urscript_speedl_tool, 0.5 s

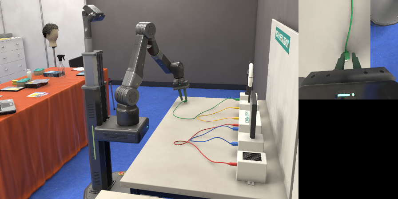R 226 643 2169, 20 98 -7, -92 21 33, 22. Base. Camera 1472, -1 28 96, 100 3 0

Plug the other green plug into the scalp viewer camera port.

speedl(in_tool([-0.004, -0.025, 0.016, 0.10, -0.02, 0.22]), a=5)
rq_move(205)
set_base([0.000, 0.000, 0.000])
